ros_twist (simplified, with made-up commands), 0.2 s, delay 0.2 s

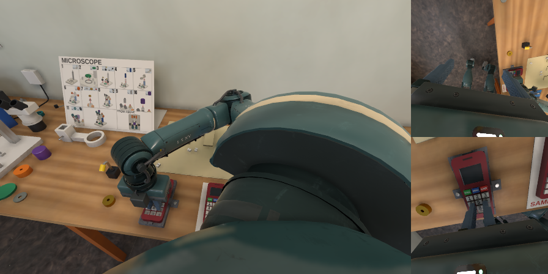R 315 -175 824, 0 0 -100, -90 -43 0, 16. L 471 96 1120, 0 0 -100, 0 -100 0, 110. Base. Head -57 43. Camera 75 -69 1286, 40 -61 -68, -84 -55 0

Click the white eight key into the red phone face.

right_twist: {linear: {x: -0.005, y: 0.008, z: 0.015}, angular: {x: 0.00, y: 0.00, z: 0.00}}
right_gripper: {position: 0.028}
left_twist: {linear: {x: 0.000, y: 0.000, z: 0.000}, angular: {x: 0.00, y: 0.00, z: 0.00}}
left_gripper: {position: 0.110}
cmd_vel: {linear: {x: 0.000, y: 0.000}, angular: {z: 0.00}}
head: {pan: 0.00, tilt: 0.00}
